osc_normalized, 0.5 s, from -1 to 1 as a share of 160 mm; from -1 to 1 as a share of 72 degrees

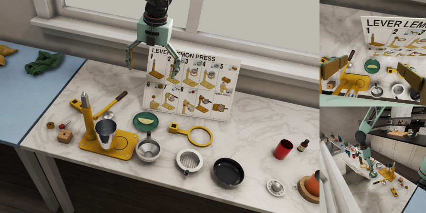R 705 -506 216, 0 0 -100, 0 -100 0, 176. Base. Camera -138 -690 879, 70 11 -71, 23 -97 8

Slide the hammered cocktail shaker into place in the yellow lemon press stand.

[0.000, 0.000, 0.000, 0.000, 0.000, 0.000, -1.00, 0.000, 0.424, 0.000]
